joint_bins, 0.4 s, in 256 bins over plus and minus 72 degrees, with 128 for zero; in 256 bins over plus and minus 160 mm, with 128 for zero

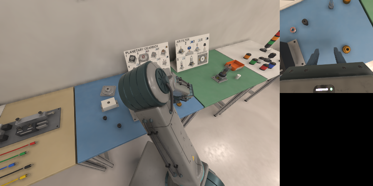R joints 102 -41 109 132 95 42 89, 489 183 99, 40 24 -88, 52 -86 0, 46. Torso joints 483. Base. Head 26 50. Camera -8 184 690, 58 28 -77, 44 -90 0

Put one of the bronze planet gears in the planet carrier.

146 117 132 122 135 128 138 107 128 128 128 128 128 128
